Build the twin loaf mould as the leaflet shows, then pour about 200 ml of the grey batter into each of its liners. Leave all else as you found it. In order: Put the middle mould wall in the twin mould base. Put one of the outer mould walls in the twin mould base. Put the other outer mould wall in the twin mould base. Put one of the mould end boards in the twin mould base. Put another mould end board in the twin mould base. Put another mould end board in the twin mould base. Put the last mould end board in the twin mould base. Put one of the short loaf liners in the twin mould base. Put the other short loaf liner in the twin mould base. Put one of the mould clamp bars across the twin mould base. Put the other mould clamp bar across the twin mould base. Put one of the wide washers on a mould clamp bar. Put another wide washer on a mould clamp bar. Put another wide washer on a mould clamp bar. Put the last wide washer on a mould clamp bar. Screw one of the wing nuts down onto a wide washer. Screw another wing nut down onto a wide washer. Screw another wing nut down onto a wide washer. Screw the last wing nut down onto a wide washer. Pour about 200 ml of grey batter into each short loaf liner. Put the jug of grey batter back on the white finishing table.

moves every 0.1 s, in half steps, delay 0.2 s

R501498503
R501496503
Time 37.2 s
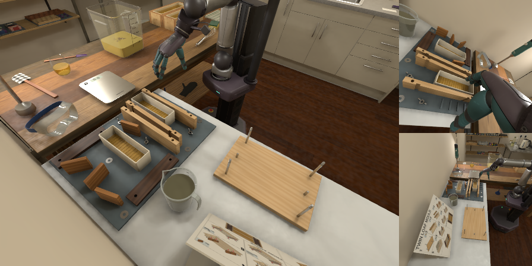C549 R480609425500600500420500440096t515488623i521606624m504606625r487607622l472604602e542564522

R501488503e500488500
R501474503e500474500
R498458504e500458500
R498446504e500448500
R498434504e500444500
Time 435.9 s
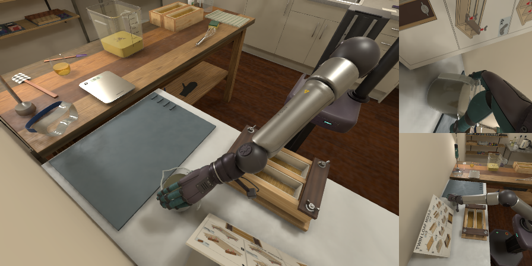C549 R493638314443571542440500420096t515485621i521606624m504605625r488607621l472604602e599557364

Ri500501499m500494500r500496500
Rt500501500m500495500r500496500l500501500
Rm500495500r500495500
Rm500495500
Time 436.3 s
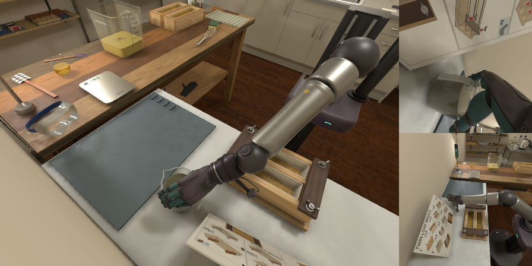C549 R493638314443571542440500420096t515482621i521605624m504597625r488601622l472602604e599557363

Rt499520505i500491503r500497500l501493503
Rt500538506i499482504m500491500
Rt502552502i499474504m500486499
Ri499474503m500484498r500498500
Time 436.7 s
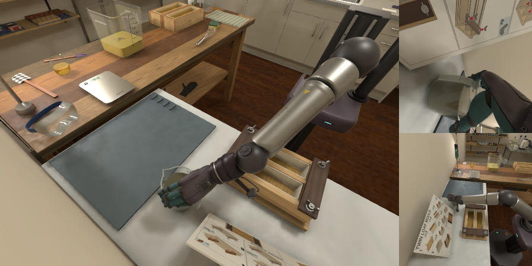C549 R493638314443571542440500420095t515489623i521602626m504595625r488596622l472598605e599557363

Rt501544500m501485499r500499500
hold
hold
hold
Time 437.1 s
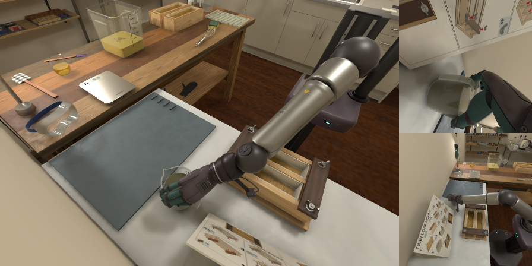C549 R493638314443571542440500420088t516493624i522599626m504593625r488595622l473596606e599557363

hold
R502498501
R502494501
R502488501
R499480502
R499472502e491488516
R501464503
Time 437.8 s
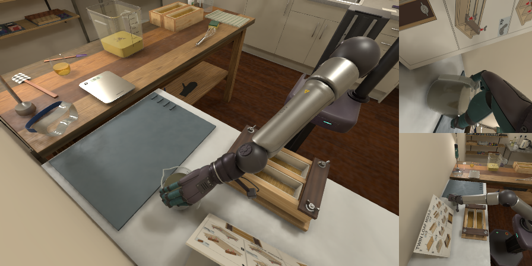C549 R493637314443571542440500420088t516493624i522599626m504593626r488595622l473596606e599556364

R501462503
R501468503
hold
hold
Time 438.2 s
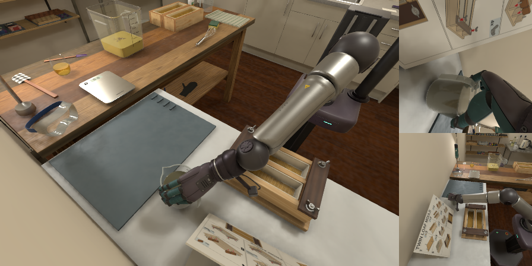C549 R493633314443571542440500420088t516493624i522599626m504593626r488595622l473596606e598554366

hold
hold
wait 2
R504494502
hold
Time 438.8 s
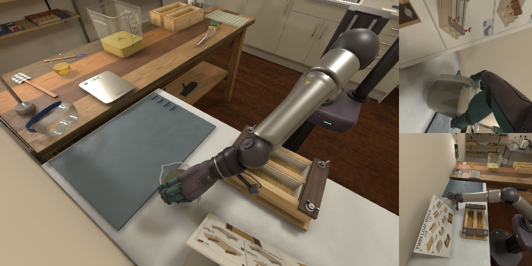C549 R493631314443571542440500420088t516493624i522599626m504593626r488595622l473596606e598553367

Rt500542500i497477503
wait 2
R502464501
R504428502
R510388502498500499500
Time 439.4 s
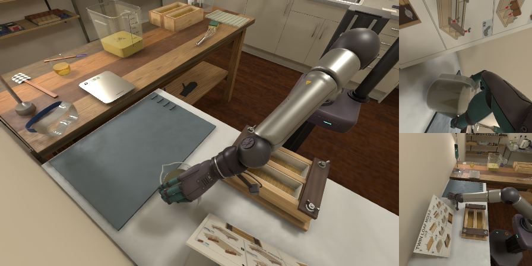C549 R493631314443571542440500420087t517493624i521598627m504593626r488595622l473596606e598553367

R522366505499500497500
R547362507496498494500
R575372507495496491500
R605398509493496491500t498542500m501486499
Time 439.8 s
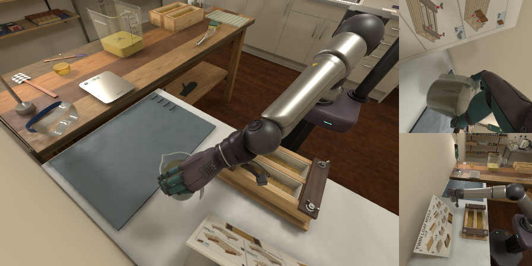C549 R496613314444572542440500420087t517493624i521598627m504593626r488595622l473596606e601544374

R628428510492494488500
R643456510491494485500
R651478513489494485500
R654488515489494485500
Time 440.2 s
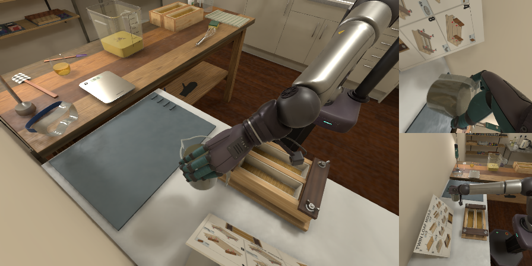C549 R513600315447576537443500418087t516493624i521598627m504593626r488595622l473596606e611532384

R654494515490494483500
R654494515490494483500
R654496515490494483500
R655496513490494483500
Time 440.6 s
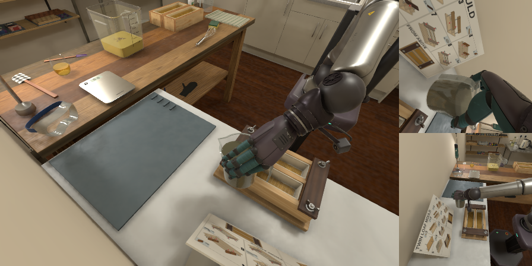C549 R537599317452583530446500416087t516493624i521598627m504593626r488595622l473596606e623524394

R654498515489494485500
R648502514489494485500t502550499i499475502m500483498r500498500l500498501
R635510513491494485500t502552499i499472500r500494500l500495502
R602526510492496488500
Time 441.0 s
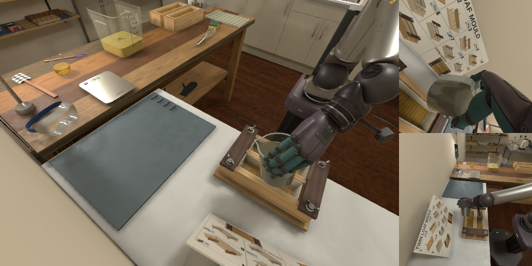C549 R562599318458588524449499414087t516493624i521599626m504593626r488594622l473595607e632519405

R564540507r500494500
R533536505498498495500
R514522504
hold
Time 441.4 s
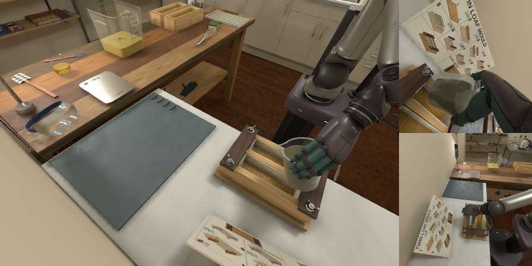C549 R575605319462590520450499413084t518497625i521597626m504596626r487595621l472591608e635518408

hold
hold
hold
hold
